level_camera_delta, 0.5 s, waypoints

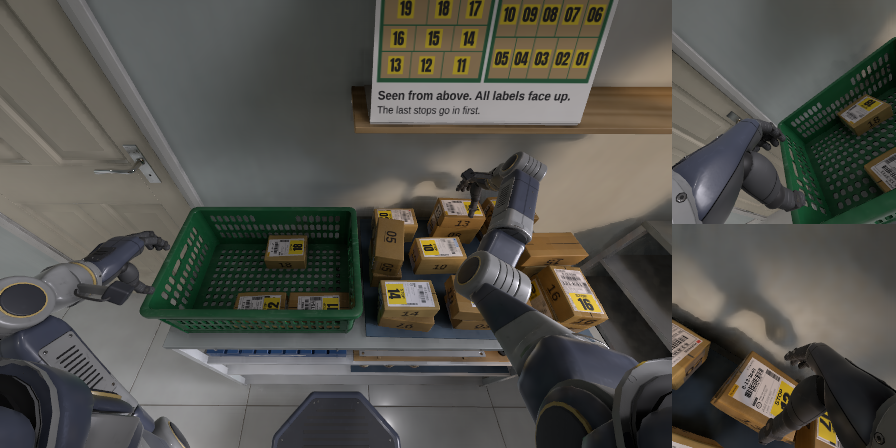R 417 568 575, 0 100 -1, 4 1 100, 96, tips 15 -13 123, 21 106 124, 4 106 125, -13 107 122, -28 105 102. L -387 470 273, 0 97 24, 1 24 -97, 79, tips 15 0 124, 21 -94 125, 4 -94 125, -13 -94 122, -28 -95 107. Base. Head 0 50. Camera 749, 0 77 64, 100 0 0

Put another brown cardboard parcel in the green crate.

R494530497501501500500t500500501i500500500m500500500r500501500l500500500 L500500500500500500499t500500500i500500500m500501500r500500500l500499500 B500500500
